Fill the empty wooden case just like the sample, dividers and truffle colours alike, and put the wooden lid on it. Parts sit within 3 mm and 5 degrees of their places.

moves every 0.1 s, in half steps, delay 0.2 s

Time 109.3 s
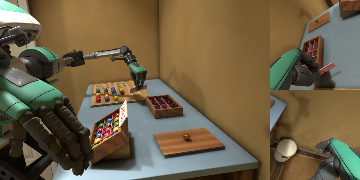C516 R465540310500600500598500479096t515488623i521606624m504606625r487607622l472604602e366526298 L504571500506600497449506586000t515459625i524446626m507446625r490457556l478458551e412532548

L573506407499530496500e602512435
L573508409501532496500e601506423
L572508411501530496500
L567512417501528496500
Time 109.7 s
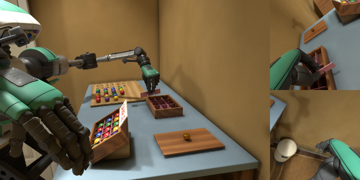C516 R465540310500600500598500479096t515488623i521606624m504606625r487607622l472604602e366527298 L520572481507600495469507595000t515459625i524446626m507446625r490457556l478458551e434535535

L556512431499522496500
L540512450500514498500
L522508472500506498500
L509504488501502498500
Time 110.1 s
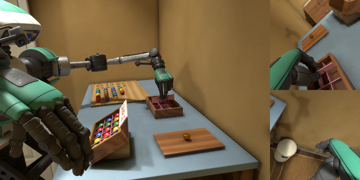C516 R465540310500600500598500479096t515488623i521606624m504606625r487607622l472604602e366527298 L531575466507600493485508599000t515459625i524446626m507446625r490457556l478458551e448536518

hold
hold
hold
Lt502489496m499505498r500501500
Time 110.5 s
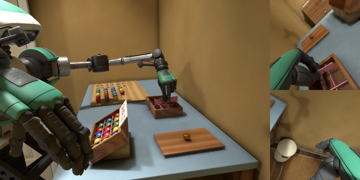C516 R465540310500600500598500479096t515488623i521606624m504606625r487607622l472604602e366527298 L532576465508599494486507599000t515459625i524446626m507446625r490457556l478458551e450536516

hold
hold
Lr500501501
hold
Lr500501501
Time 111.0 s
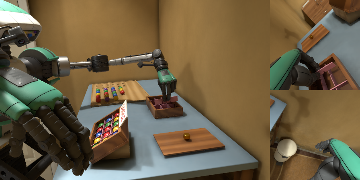C516 R465540310500600500598500479096t515488623i521606624m504606625r487607622l472604602e366527298 L533576465508599494486507599000t515459624i524446626m506446625r490459557l478458551e449536516

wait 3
L500500502
L499504502500498500500
L499508502
L499508502
L500508502
L500508500
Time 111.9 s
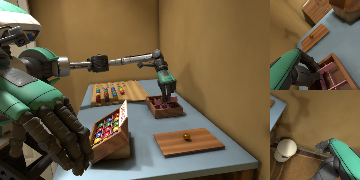C516 R465540310500600500598500479096t515488623i521606624m504606625r487607622l472604602e366527298 L532577465508599494485507599000t515459624i524446626m506446625r490459557l478458551e449537516

L498508500
L496508499
L496506499
L496504499
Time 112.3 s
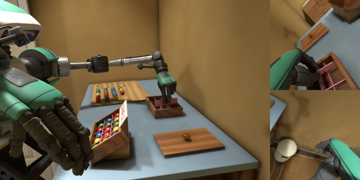C516 R465540310500600500598500479096t515488623i521606624m504606625r487607622l472604602e366527298 L532578465508599494485507599000t515459624i524446626m506446625r490459557l478458551e449538517

hold
hold
L500504502
L500508502500500502500
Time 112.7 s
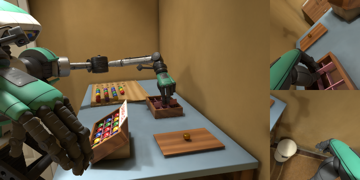C516 R465540310500600500598500479096t515488623i521606624m504606625r487607622l472604602e366527298 L532579465508599494485507599000t515459624i524446626m506446625r490459557l478458551e449538517

L502510500499500506500
L502510500498500509500
L502510500498500509500
L502510501500500508500
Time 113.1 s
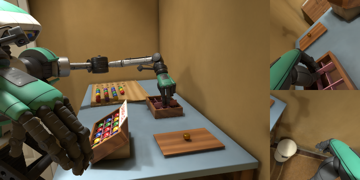C516 R465540310500600500598500479096t515488623i521606624m504606625r487607622l472604602e366527298 L532581465505600494485507599000t515459624i524446626m506446625r490459557l478458551e450539515

L502510500499500506500
L502510500
L500512500
L500510500
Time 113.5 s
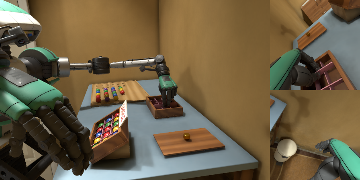C516 R465540310500600500598500479096t515488623i521606624m504606625r487607622l472604602e366527298 L532583465500600493485507599000t515459624i524446626m506446625r490459557l478458551e451539512

L500510500
L500510500
L500510500
L500510500
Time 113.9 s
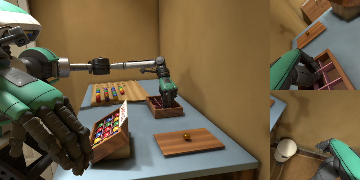C516 R465540310500600500598500479096t515488623i521606624m504606625r487607622l472604602e366527298 L532586465500600493485507599000t515459624i524446626m506446625r490459557l478458551e451540512

L498508500
L498506500
hold
hold
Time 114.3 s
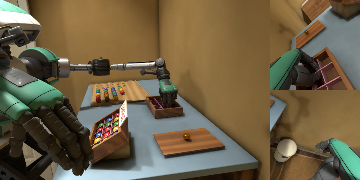C516 R465540310500600500598500479096t515488623i521606624m504606625r487607622l472604602e366527298 L532588465500600493485507599000t515459624i524446626m506446625r490459557l478458551e451541512

hold
hold
hold
L500498500t501494498i499503499m500503499r500501500
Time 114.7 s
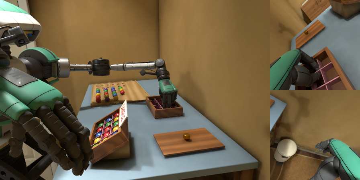C516 R465540310500600500598500479096t515488623i521606624m504606625r487607622l472604602e366527298 L532588465500600493485507599000t515459624i524446626m506446625r490459557l478458551e451541512

L500496500t500499500i500501500m500501500r500501500
L500494500t500501500i500499500m500499500r500499500
L500492500t500501500i500498500m500498500r500499500
L500484500t500502500i500498500m500497500
L498474500t500502500i500497500m500497500e500482502
